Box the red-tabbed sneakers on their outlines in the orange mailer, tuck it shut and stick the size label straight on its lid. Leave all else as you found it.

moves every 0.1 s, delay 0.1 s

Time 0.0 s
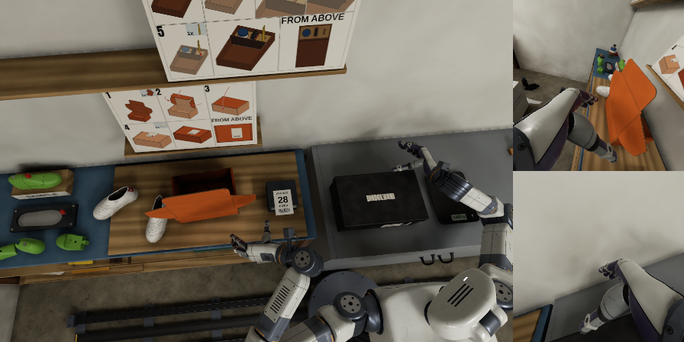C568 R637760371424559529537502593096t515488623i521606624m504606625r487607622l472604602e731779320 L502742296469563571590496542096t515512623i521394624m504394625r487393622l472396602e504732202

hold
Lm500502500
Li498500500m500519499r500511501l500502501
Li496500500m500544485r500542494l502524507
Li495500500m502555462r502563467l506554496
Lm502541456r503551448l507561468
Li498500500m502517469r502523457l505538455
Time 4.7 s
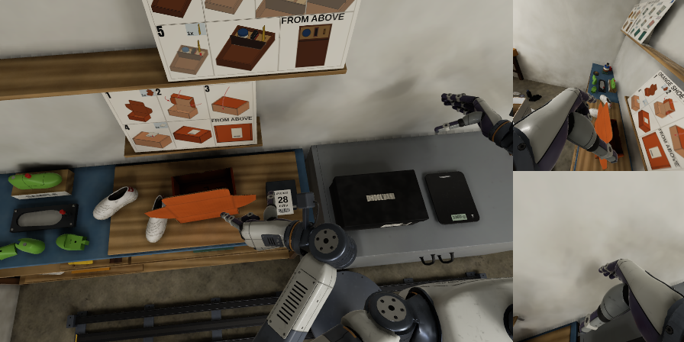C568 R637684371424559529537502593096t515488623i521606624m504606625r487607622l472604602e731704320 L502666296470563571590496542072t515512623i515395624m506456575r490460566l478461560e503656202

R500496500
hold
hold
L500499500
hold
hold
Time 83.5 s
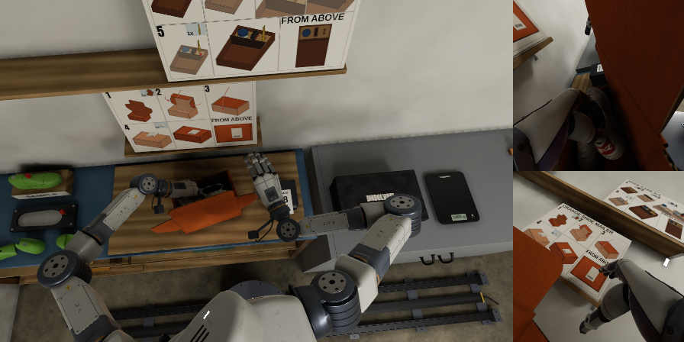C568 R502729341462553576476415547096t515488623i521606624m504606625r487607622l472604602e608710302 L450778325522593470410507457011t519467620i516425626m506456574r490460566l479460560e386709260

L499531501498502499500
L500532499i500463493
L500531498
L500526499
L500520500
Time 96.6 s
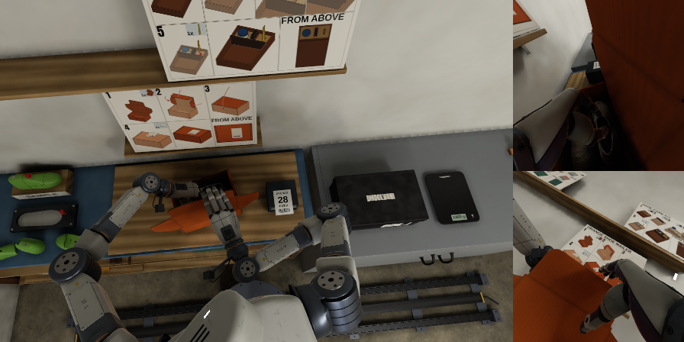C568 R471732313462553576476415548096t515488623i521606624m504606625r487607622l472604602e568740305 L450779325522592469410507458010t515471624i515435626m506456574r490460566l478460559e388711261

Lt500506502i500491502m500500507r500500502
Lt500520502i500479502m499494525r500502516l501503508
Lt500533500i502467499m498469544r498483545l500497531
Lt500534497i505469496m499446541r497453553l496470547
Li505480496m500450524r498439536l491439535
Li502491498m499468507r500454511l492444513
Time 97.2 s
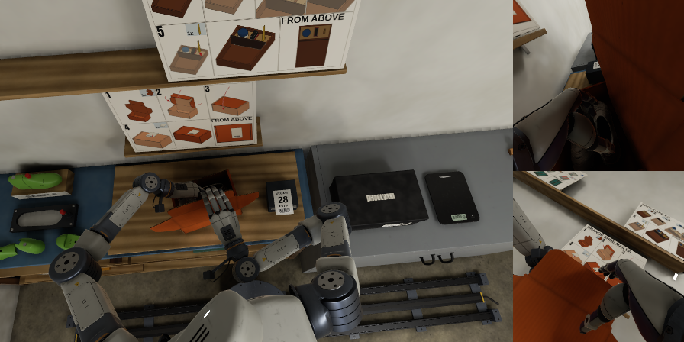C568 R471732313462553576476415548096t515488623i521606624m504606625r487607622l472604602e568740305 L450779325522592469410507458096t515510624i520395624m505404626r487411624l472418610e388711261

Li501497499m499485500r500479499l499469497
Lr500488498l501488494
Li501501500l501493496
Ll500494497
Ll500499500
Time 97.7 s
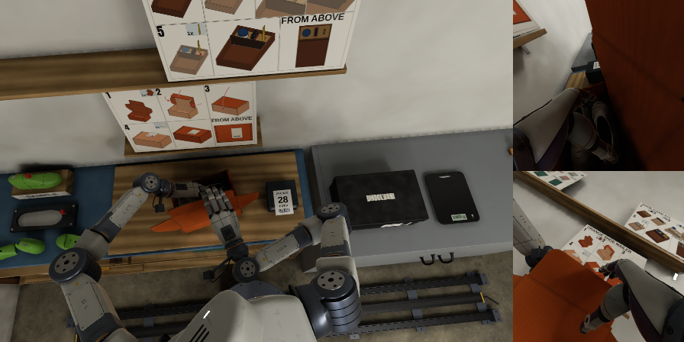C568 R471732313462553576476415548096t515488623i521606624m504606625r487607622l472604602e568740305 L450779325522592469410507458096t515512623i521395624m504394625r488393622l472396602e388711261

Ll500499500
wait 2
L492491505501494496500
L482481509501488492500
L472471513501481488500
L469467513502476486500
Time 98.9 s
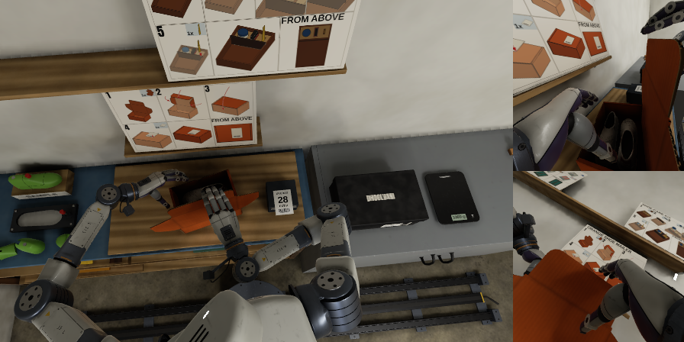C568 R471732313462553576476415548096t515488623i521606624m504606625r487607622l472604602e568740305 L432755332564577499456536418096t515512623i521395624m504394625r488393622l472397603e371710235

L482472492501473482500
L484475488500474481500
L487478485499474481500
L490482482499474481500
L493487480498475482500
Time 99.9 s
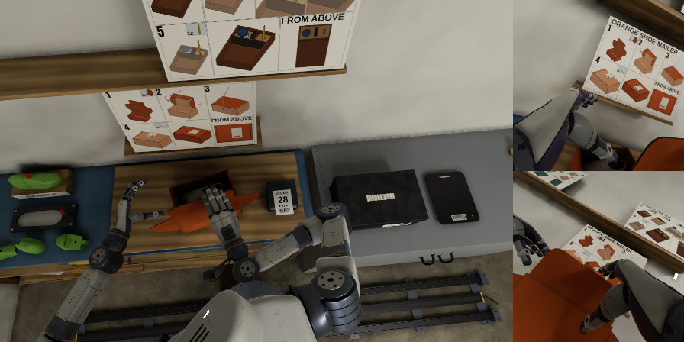C568 R471736313462554576475416548096t515488623i521606624m504606625r487607622l472604602e569741303 L421737317568535564559526424096t515512623i521395624m504394625r488393622l472397603e376725189

R493511522491501497500 L504513472496472486500e541538467
R490510528486501494500i500492503 L506518473495471487500e552544470
R491514528483500491500i500489504 L507520475495471488500e563547475
R492521525479500489500i500486505r500497501 L510523477496470489500e575547480
R494526521476500488500i500483507r500495502 L512523479497469491500e583542486
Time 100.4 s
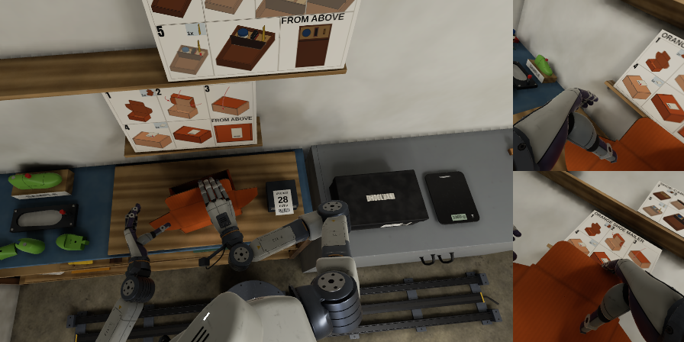C568 R467740324467569565470427562096t515488623i521616619m504608625r487611620l472606601e567737308 L422744303535529589592504462096t515512623i521395624m504394625r488393622l472397603e404746174

R496530515474500487500i500481508m500497501r500494502l500497502 L513522483498471493500e584534493
R497527510474499487500i500483506m500499500r500498501l500499501 L513521487499474494500e579525499
R500523502474499487500r500501500 L511515492500480496500e559515504
R501518497473500488500i499492502 L508510495500486497500
R502513495475500488500i499496501l500501499 L504505498
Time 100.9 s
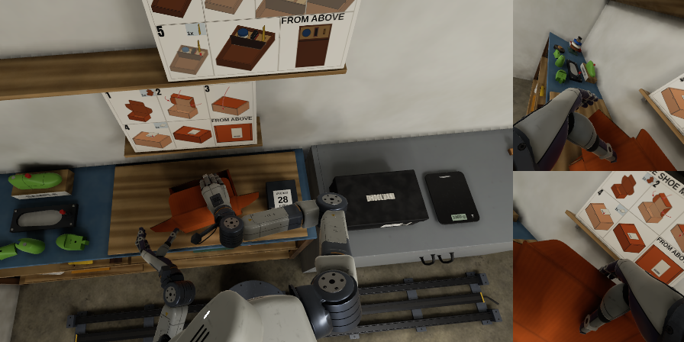C568 R466755327488597523457474586096t515488623i522598627m504606625r487607622l472603603e562734312 L426755295495529595599492508096t515512623i521395624m504394625r488393622l472397603e437757173

R502508495479500490500i499499500 L502502500
R501503496i499503499 L501500501500500500500
R501499498498500499500i499505499
Ri500506498
Ri500507498
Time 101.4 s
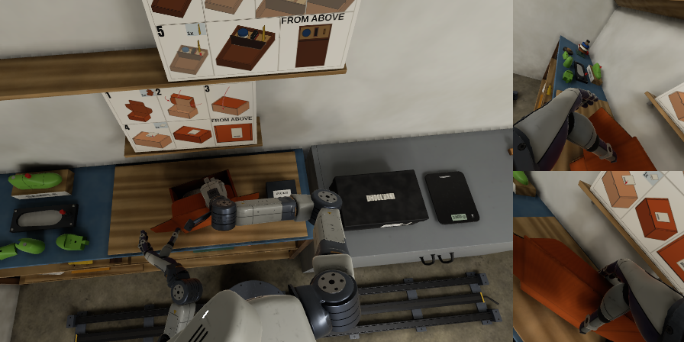C568 R467756325497600506455493589096t515488623i520600626m504606625r487607622l473601604e559733313 L426755296493529595599492510096t515512623i521395624m504394625r488393622l472397603e439758174

Ri500505498
hold
hold
hold
hold
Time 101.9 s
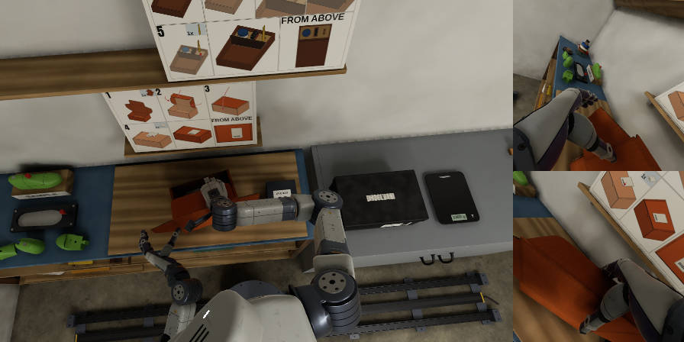C568 R467756325496600506456493589096t515487623i520605624m504606625r487607622l473601604e559733313 L426755296493529595599492510096t515512623i521395624m504394625r488393622l472397603e439758174

R499499500502500501500i501502499e500497502
R499497500504500502500
R499492501509500504500
R500488501514500506500t500501500
R500482500520500509500
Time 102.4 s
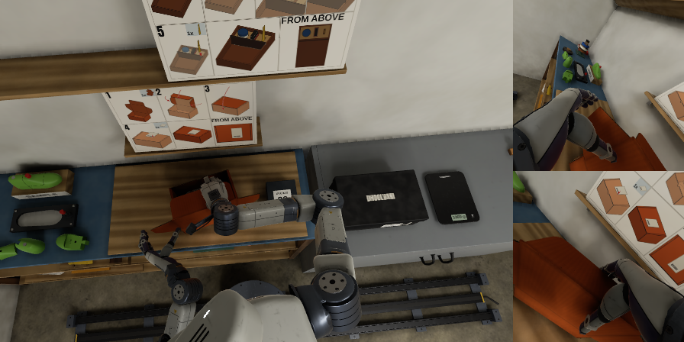C568 R467752326489597522457475587096t515488623i521604625m504606625r487607622l473601604e561733313 L426755296493529595599492510096t515512623i521395624m504394625r488393622l472397603e439758174

R500478500523500511500i501503499
R497475507519500510500e505497502
R496475515512500507500i501504499e502492506
R501483515503501506500e508492504
R512494508494502507500i499500500
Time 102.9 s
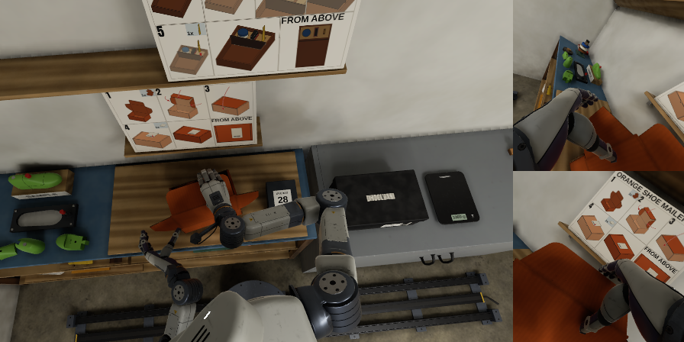C568 R465742331477587543463451579096t515487623i522607624m504606625r487607622l473601604e564731314 L426755296493529595599492510096t515512623i521395624m504394625r488393622l472397603e439758174

R526502504486504513500
R536506504481507518500
R541512504480511521500i500499500
R541517505481514523500e555498470
R537522505485517524500e549499466
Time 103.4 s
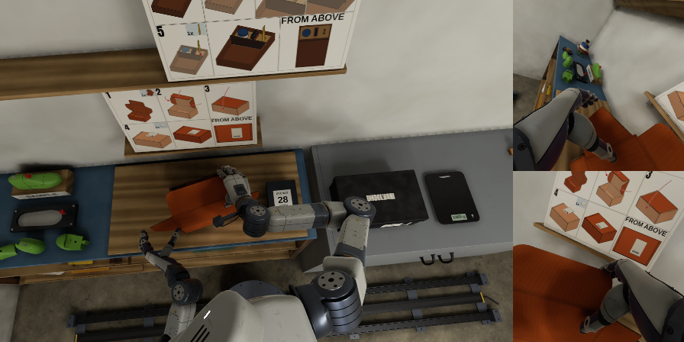C568 R482746332454586521488471595096t515488623i521606624m504606625r487607622l473601604e588731303 L426755296493529595599492509096t515512623i521395624m504394625r488393622l472397603e439758174

R534524504489520524500e540503462
R529525501493521524500e528510460
R525524499496522524500e518515460
R521522496499524524500e508522458
R517518493501525523500e498527457
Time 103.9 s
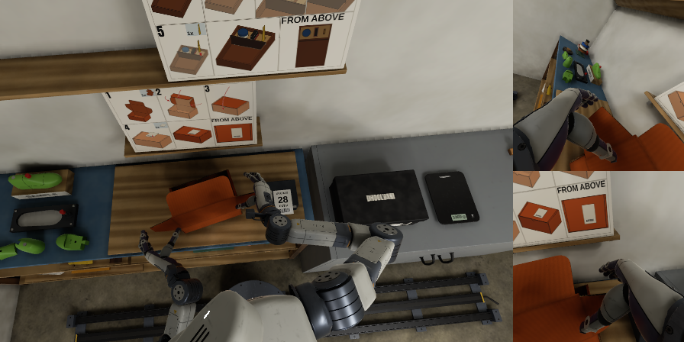C568 R496757333430563534534488593096t515488623i521606624m504606625r487607622l473602604e603737283 L426755296493529595599492509096t515512623i521395624m504394625r488393622l472397603e439758174

R514513489502526522500e489530457
R512507485503527521500e482531457
R509499482504527519500e475531459
R506493480504525517500
R504491483503520513500
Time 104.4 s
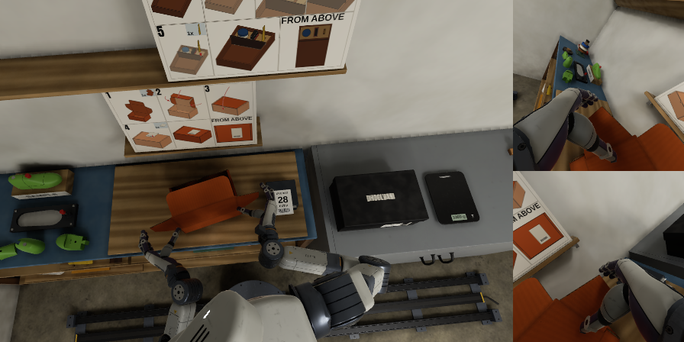C568 R502758326437534570576505565096t515488623i521606624m504606625r487607622l473602604e594751262 L426755296493529595599492510096t515512623i521395624m504394625r488393622l472397603e439758174

R502491487501514509500
R501495494501507504500
hold
hold
R500500500
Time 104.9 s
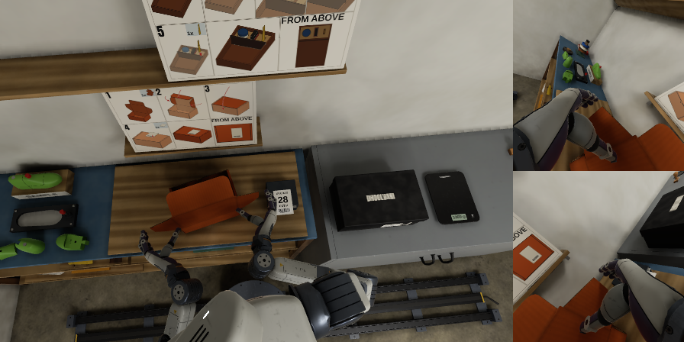C568 R503756324443529576581508558096t515488623i521606624m504606625r487607622l473602604e588755256 L426755296493529595599492510096t515512623i521395624m504394625r488393622l472397603e439758174

hold
hold
hold
hold
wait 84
R491501507 L502502510
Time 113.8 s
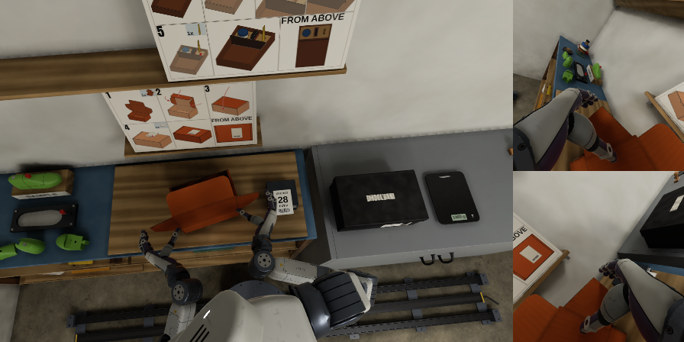C568 R503756324442530576581508558096t515488623i521606624m504606625r487607622l473603603e588755256 L426755296493529595599492510096t515512623i521395624m504394625r488393622l472397603e439758174

R483502513499501500500 L504504519
R478502511e475510509 L509504521e501509524
R479502505499499501500 L512503516499501499500e498506518
R486500503499494502500 L508501511500506498500
R493498504499488504500i500498501 L503499507501512496500
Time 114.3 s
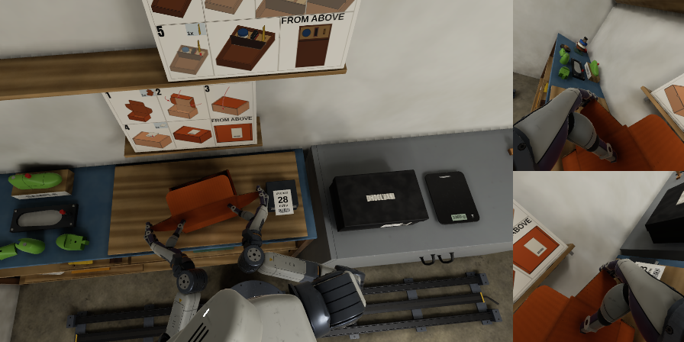C568 R494756328439530574579510561096t515488623i521612621m504606625r487610621l473603603e580758259 L430757304498530596599490505096t515512623i522389622m504394625r488391621l472397603e439761182

R496498505498483505500i500493503r500497500 L500498507502517495500i499505502
R495498508498481506500i500491504r500495501e531484511 L499498509502519494500i499507503r500504501
R494498509497480506500i500489504e528485503 L498498511502520494500i499509504r500505502
R493498508497480506500i500487505r501494502e524486497 L499498511502520493500i500511504r500506502
R493498506497480506500i500488504r500494502e521487497 L501498510502520493500i499512504r500507502
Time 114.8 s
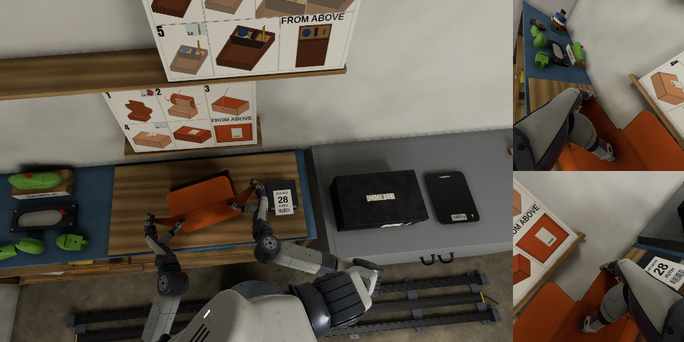C568 R492755332417525549554520582096t514488622i522608623m504606625r488608621l473603603e594751263 L429755309531525592594481473096t514512623i522392623m504394625r488391621l472397603e417755180

R492499506497480507500i499490503r500494502e518489499 L503499510502520493500i499510503
R491499506497480507500e514490503 L504499511501520493500t501500500i499508502
R489499507497480507500t503501501e512489510 L504500512501520493500t502500500r499505502
R484499506497480507500t504502501 L508500515501520493500t503499501i499507502
R479500504497482506500i499497500r499496501 L513500516501518493500i499507502
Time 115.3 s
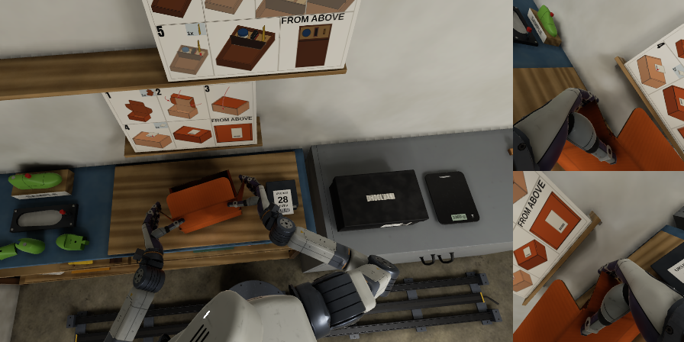C568 R486754334403517519524527593096t514486622i521602625m504606625r488606622l473603603e601745267 L432755314560518578579474445096t514514622i521399625m504394625r488393622l472397603e394744186

R477501502498488504500 L517501516501513495500i499507502r499504501
R477502501498495502500t503505501 L519503515500506497500t503496501i499506501
R477503500498500500500t503505502i499498501 L518504514499500499500t502495502e507510520
R480506502498502499500t502506502i499496501r500497501 L516506514497498500500t502493503r500502500e511512519
R485510507498504498500t502507502i499494502 L509510516496496500500t503493503i499507502r500501500e512512517
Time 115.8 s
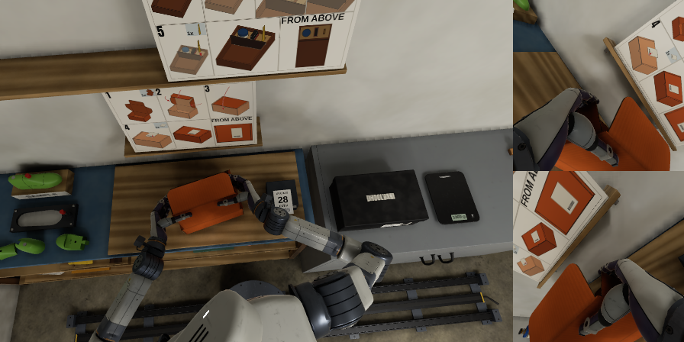C568 R475756335401515509513530594096t517486622i521600625m504606625r487605622l473603603e594747275 L439756321569515571572470437096t517516622i521401626m504394625r487396622l472397603e392745196

R490514513497505497500 L502514517496495500500t500492503i499508502
R492517515496505496500t500507501i499495501r500502499 L498517517495495500500t499492503i499507502r500498500
R493518515496504497500t498507502i500495501r500503499 L498518516495496500500t497491503i499506501r500497499
R495520513496502497500t496507502 L497519514495498499500t496491502
R497521512496501497500t495506501i500495501e494500509 L496520512496499499500t495491502
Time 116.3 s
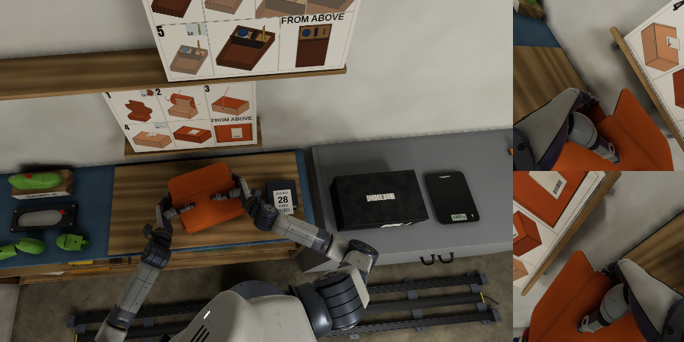C568 R471764342403520513520535591096t519487623i521597626m504606625r487606622l473603603e587750278 L439764330565520573574465443096t520514623i520402626m504394625r487394622l472397603e396749204

R500518511497502497500t494505500i500496501e495500508 L494518509496498501500t494491502i500504501
R503514510498504495500t494505500 L492515505495496504500t493491502
R508508508499508491500t493505500i500498500 L489509501494492507500t492490502
R511504507501512488500t493504500 L487503498493488510500t491490502
R510501506502513486500i500499500 L489500498492486512500i501505501e513508506
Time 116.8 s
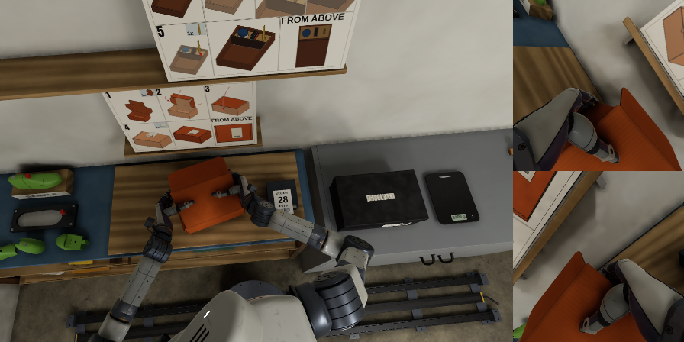C568 R473771346408532522533535588095t514490622i520595626m504606625r487606622l473603603e584751279 L434771332556532577582465455096t515512623i520403626m504394625r487394621l472397603e398751207

R506500505502512485500i500498501 L492500500492487513500t495492502
R502499504502510487500i500497501 L495500502494490511500i501493498
R500500502501507491500i500498500 L496501502496494508500t498494501i501489497
Rt500501501i501500500 L497501501498497505500t499495501i500490498
Rt501501501i501501500 Lt500496501i500495499
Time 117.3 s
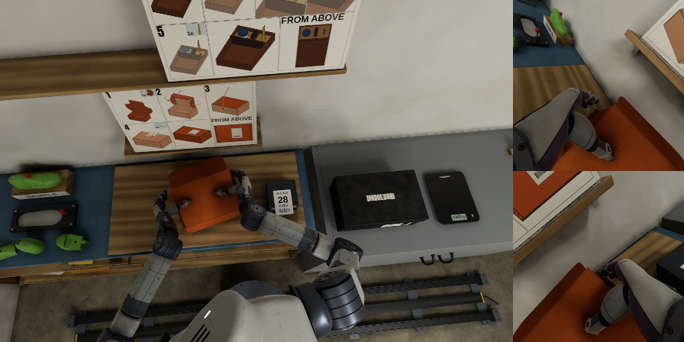C568 R476771348420547536552525582094t512491622i520596627m504606625r487606622l473603603e577754279 L431771332538547580592475471096t512509624i521396624m504394625r487394621l472397603e403754211

Rt502499501i501501500 Lt500497501
Rt502498500 Lt500498500
R499500501t502497500i500501499
Rt501497500i500507498 Lt501499500
R499500501i500508498 Lt501499500
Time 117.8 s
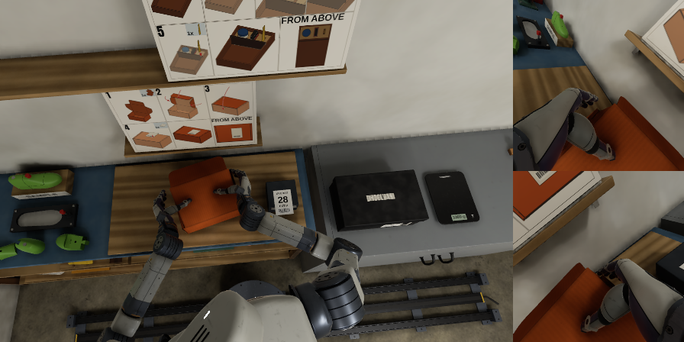C568 R475771348419547536551525582096t515488623i521601625m504606625r487606622l473603603e577754279 L431771332537547580593476471096t514510623i521394624m504394625r487394621l472397603e403754211

R499500501i500507498 L500500501t501499500
Ri500503499
Lt501498500
hold
Lt502499500
Lt501499500
Lt501499500
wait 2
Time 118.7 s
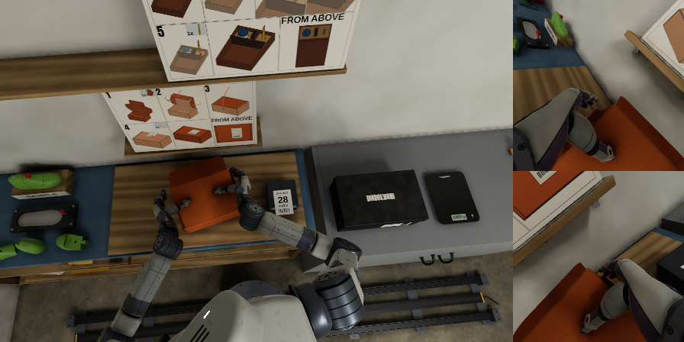C568 R475771349419547536551525582096t515488623i521606624m504606625r487606622l473603603e576754279 L431771332537547580593476471096t516509623i521394624m504394625r487394621l472397603e403754211

hold
hold
hold
hold
hold
hold
hold
hold
hold
hold
hold
hold
hold
Lt500499501
hold
hold
hold
hold
hold
Lt499499500
hold
hold
hold
hold
hold
hold
hold
hold
hold
hold
hold
Lt500499500
hold
hold
hold
hold
hold
hold
hold
hold
hold
hold
hold
Lt499499500
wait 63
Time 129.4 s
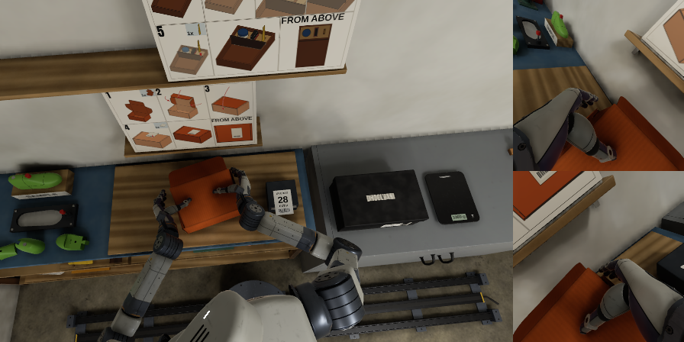C568 R475771349419547536551525582096t515488623i521606624m504606625r487606622l473603603e576754279 L431771332537547580593476471096t515509623i521394624m504394625r487394621l472397603e403754211

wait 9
R501499500502503496500 L491498494
R501498500503506491500 L481495488
R500497500504508488500e483504503 L474492483500500501500t500500501e477486482
R499497500505507487500 L473491482500502503500t500503501
R498496501506503486500 L483489487502508512500t500503500
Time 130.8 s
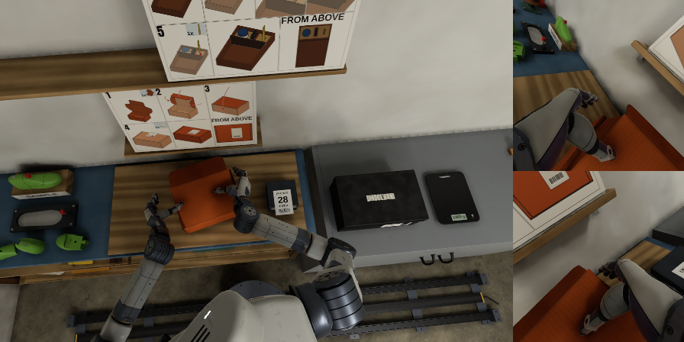C568 R476770349430555546561512578096t515486622i521606624m504606625r487606622l473603603e571756280 L422768325537548580593478470096t515510623i521394624m504394625r487394621l472397603e396749204

R497495503506498485500t500502501 L495488492503513522500
R496494504506494485500t501503501 L504488495503516528500
R496494504506493486500 L509488496504518529500e482484499
R496494503505493486500 L512491496504518529500e483485500
R495495503505493487500t500504501 L515493495504518529500
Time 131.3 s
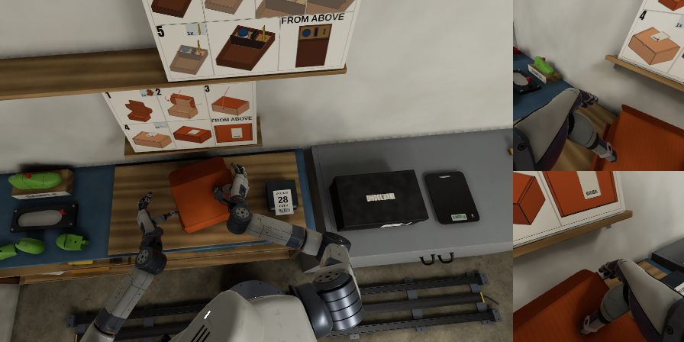C568 R475767350443567546553487584096t516486622i521606624m504606625r487606622l473603603e568754285 L424763321532562572578526443096t515512623i521394624m504394625r487394621l472397603e386741201

R494495503504493487500e498492515 L519495495504518529500
R495496503504493488500t499504501 L523497495504518528500
R495496503503493488500t499504501 L526500494504519528500
R494497503503493488500 L528503493504519529500
R494496503503493489500 L529505492505519528500
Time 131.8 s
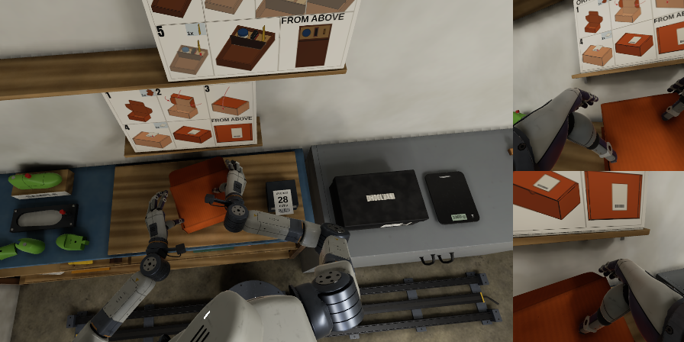C568 R473765351451575544539473588096t516487623i521606624m504606625r487606622l473603603e567750292 L435762318521571568537558428096t515512623i521394624m504394625r487394621l472397603e383737202

R494497502502492489500t498505501 L531508492505519528500e497497509
R494497502502492489500 L532511491505518529500e497497511
R493497503502492489500 L533514491504518529500
R493498502501492489500 L534516491504518528500
R493498502501492489500t498504501 L533518491505518528500
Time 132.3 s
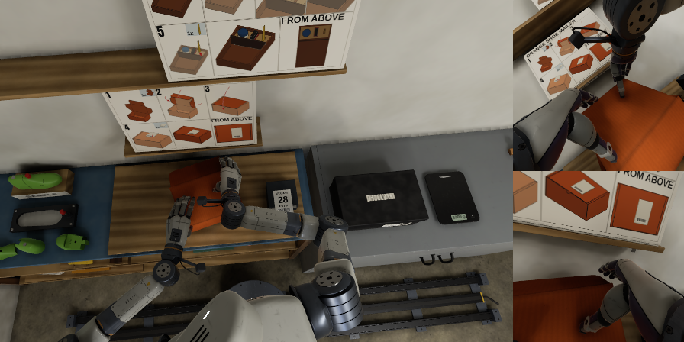C568 R469763351462583540518464592096t516489623i521606624m504606625r487606622l473603603e565747298 L453769313504572569473568431096t515512623i521394624m504394625r487394621l472397603e382737208

R493499502501491489500 L532522491505518528500
R492500502500490489500t498505501e498489514 L531525491505518529500
R492500502500490489500e497488515 L531527492504517529500
R492500502500490489500t499504500 L529530494504517529500
R492501502500489488500t499503500 L526532496504516530500e508502531
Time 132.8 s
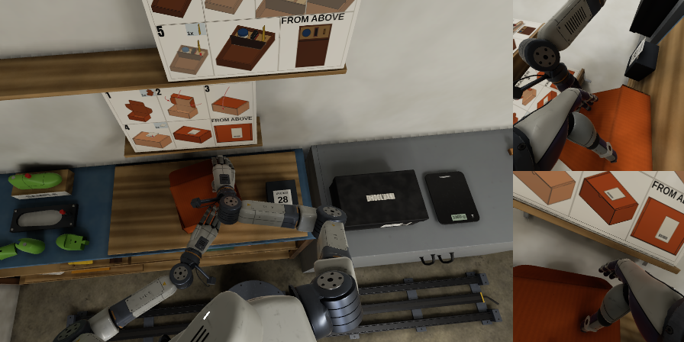C568 R466763351473590534494463593096t515491623i521606624m504606625r487606622l473603603e563742304 L468783310490564576424544453096t515512623i521394624m504394625r487394621l472397603e386739218

R491501502500489488500 L523533497504516530500e510501533
R490501501499489488500 L519534500503514529500e512500534
R491502500499489488500 L515534503502513527500
R492502500499490490500 L509527504501510522500
R494501500499493493500 L505519504500506515500
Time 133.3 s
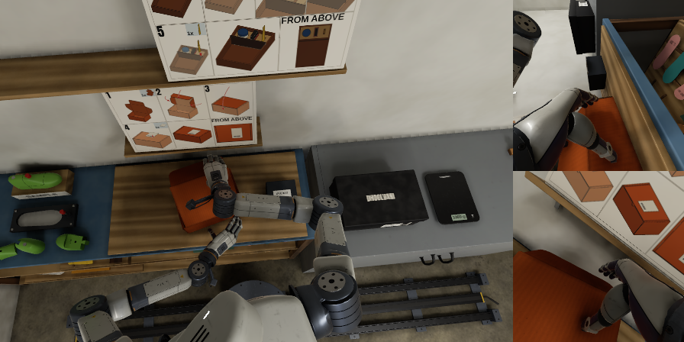C568 R462764351485594530471467590096t514491623i521606624m504606625r487606622l473603603e560736310 L475797310480554582404507472096t515512623i521394624m504394625r487394621l472397603e392740234

R497501500500496496500t501501500 L502509502500503508500
L501503501
hold
Rt501501501
hold
hold
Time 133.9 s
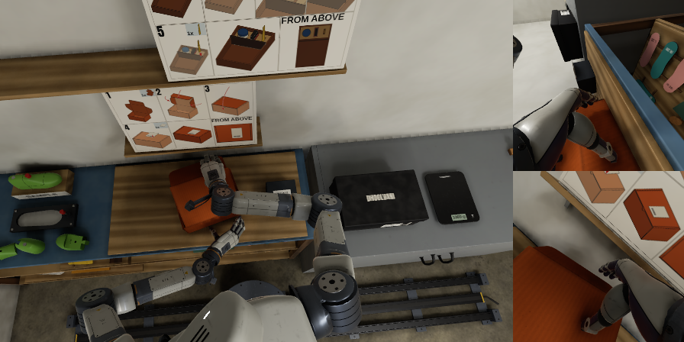C568 R461764351487595529467468589096t515491623i521606624m504606625r487606622l473603603e559735311 L476800311478553582403500475096t515512623i521394624m504394625r487394621l472397603e393740237

hold
Rt501501500
Rt502502500
Rt502501500
Rt502502501
hold
hold
hold
Rt502501500
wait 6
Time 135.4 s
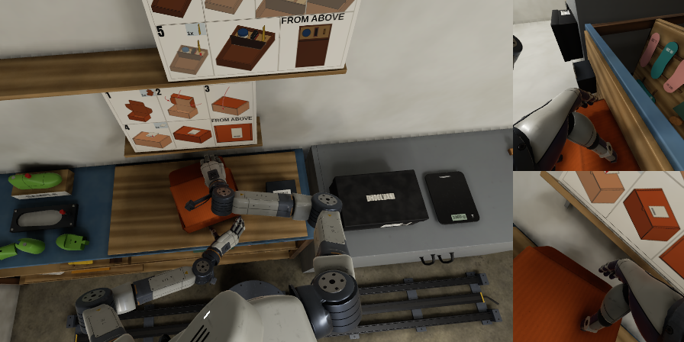C568 R461764351487595529467468589096t515491623i521606624m504606625r487606622l473603603e559735311 L476800311479553582403500475096t515512623i521394624m504394625r487394621l472397603e393740237

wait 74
R498503502494500498500 L498500504
R497506503488500496500 L498499508
R498508502486499495500 L497499511499499500500
R500511500487499495500 L497499510
R502515495489500496500 L498499506
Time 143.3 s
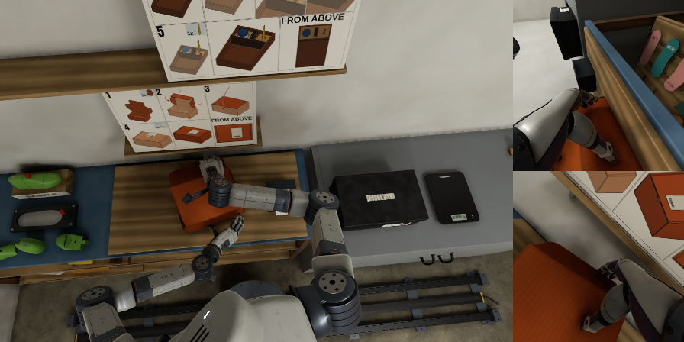C568 R461768351494599509464489593096t517491623i521606624m504607625r487606622l473603603e556734313 L474799315478554581404500474096t515512623i521394624m504394625r487394621l472397603e393739239

R503516491492500497500
R505517487t500501500
R505516486t499501500e506505495
R505515487
R504513490
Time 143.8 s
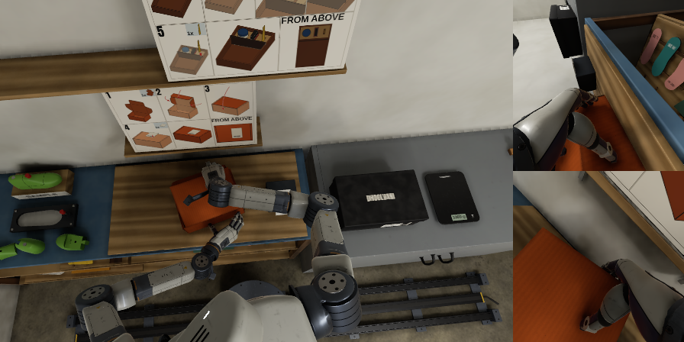C568 R463774345496600504464495593096t516491623i521607623m504608625r487607622l473604602e557736311 L475799315478554581403500474096t515512623i521394624m504394625r487394621l472397603e393738239

R503513491t499501500
R503516492500500500500i500498501m500497501
R502519496496500498500l499500500
R501521500493500497500m501497501 L499501503
R500519503492500496500i500496501 Lr499500501
